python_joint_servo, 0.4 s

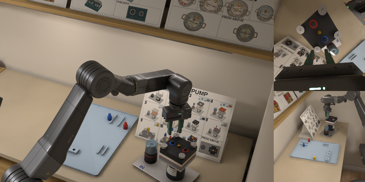R joints 38 50 52 0 78 110, 525 -445 202, 0 0 -100, -53 85 0, 35. Torso joints 533. Base. Camera -710 -540 1219, 81 17 -56, 23 -97 4
arm.servo_j([0.660, 0.867, 0.910, -0.003, 1.365, 1.926])
arm.gripper.move(0.035)
torso.move(0.533)
base.move(0.000, 0.000, 0.000)

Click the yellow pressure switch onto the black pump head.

arm.servo_j([0.526, 0.769, 1.093, -0.003, 1.280, 2.022])
